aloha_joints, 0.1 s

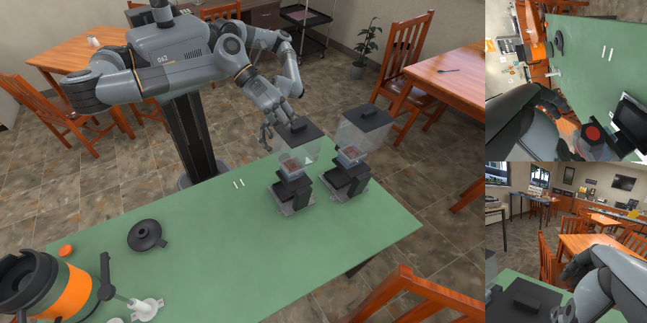R joints 95 45 -77 111 52 -71 112, 600 98 430, 19 39 -90, 98 -17 13, 41, tips 17 18 123, 26 76 125, 6 76 124, -13 41 65. L joints 3 72 -21 118 -91 29 80, 509 170 216, 82 -4 -58, 13 99 11, 71, tips 17 -3 124, 28 -90 125, 6 -90 124, -13 -40 66. Torso joints 691. Base. Camera 974 -253 840, -57 32 -76, 55 83 -7
[0.058, 1.249, -0.362, 2.063, -1.582, 0.499, 1.392, 0.74, 0.017, -0.003, 0.124, 0.028, -0.090, 0.125, 0.006, -0.090, 0.124, -0.013, -0.040, 0.066, 1.655, 0.789, -1.340, 1.935, 0.906, -1.233, 1.956, 0.43, 0.017, 0.018, 0.123, 0.026, 0.076, 0.125, 0.006, 0.076, 0.124, -0.013, 0.041, 0.065, 0.691, 0.000, 0.000, 0.000]

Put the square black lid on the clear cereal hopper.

[0.053, 1.250, -0.359, 2.062, -1.575, 0.498, 1.383, 0.74, 0.017, -0.002, 0.124, 0.027, -0.090, 0.125, 0.006, -0.090, 0.124, -0.013, -0.041, 0.066, 1.624, 0.881, -1.317, 1.998, 0.925, -1.224, 1.915, 0.43, 0.017, 0.018, 0.123, 0.026, 0.076, 0.125, 0.006, 0.076, 0.124, -0.013, 0.041, 0.066, 0.691, 0.000, 0.000, 0.000]
